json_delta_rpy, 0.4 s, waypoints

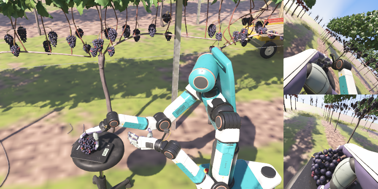R 847 -56 619, 30 32 -90, 86 -49 12, 91, tips 15 0 123, 21 109 115, 4 105 123, -13 103 121, -28 101 99. L 557 68 779, 19 -97 -13, -98 -19 -4, 93, tips 15 10 122, 21 -103 119, 4 -105 123, -13 -106 119, -28 -102 98. Camera 699 1220 1748, -12 -84 -53, -99 15 -2

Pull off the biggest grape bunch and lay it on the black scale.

{"right": {"position": {"x": 1.3, "y": 1.9, "z": 0.2}, "rotation": {"roll": -0.1, "pitch": 0.1, "yaw": 0.1}, "grip": 1.00, "thumb": {"thumb_x": -1.0, "thumb_y": -1.6, "thumb_z": 0.7}, "index": {"index_x": -0.2, "index_y": 2.3, "index_z": -1.8}, "middle": {"middle_x": 0.0, "middle_y": 2.1, "middle_z": -0.1}, "ring": {"ring_x": -0.2, "ring_y": 3.9, "ring_z": -1.3}, "little": {"little_x": 0.0, "little_y": 2.1, "little_z": -1.1}}, "left": {"position": {"x": 1.1, "y": 0.9, "z": 0.4}, "rotation": {"roll": 0.0, "pitch": 0.0, "yaw": 0.1}}}
